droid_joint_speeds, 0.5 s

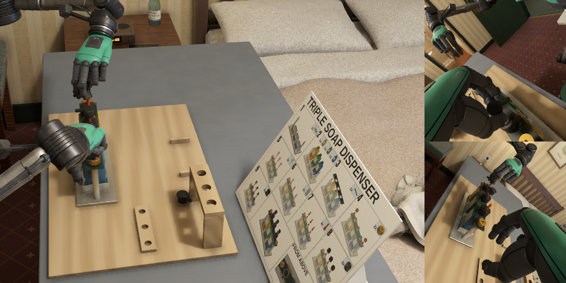R joints 89 79 -57 107 131 -72 -53, 471 -233 204, 13 25 -96, 16 95 27, 33, tips 14 23 125, 23 71 126, 6 71 125, -10 41 66, -21 39 59. L joints 107 46 -83 84 142 -85 -70, 490 100 176, -13 -23 -97, 35 90 -26, 14, tips 15 -31 124, 24 -59 124, 7 -61 124, -10 -43 56, -22 -42 51. Torso joints 169. Base. Camera 482 -1174 902, 20 80 -56, 98 -22 4

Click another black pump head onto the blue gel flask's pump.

[0.00, 0.01, 0.00, 0.01, 0.00, 0.00, 0.00, 0.65, 0.000, 0.000, 0.000, 0.000, 0.000, 0.000, 0.000, 0.000, 0.000, 0.000, 0.000, 0.000, 0.000, 0.000, 0.000, 0.01, 0.00, 0.01, 0.01, 0.00, -0.01, 0.02, 1.00, 0.000, 0.002, 0.003, 0.000, 0.000, 0.000, -0.001, -0.004, 0.005, 0.000, 0.000, 0.000, 0.000, 0.000, 0.000, 0.000, 0.000, 0.000, 0.000]
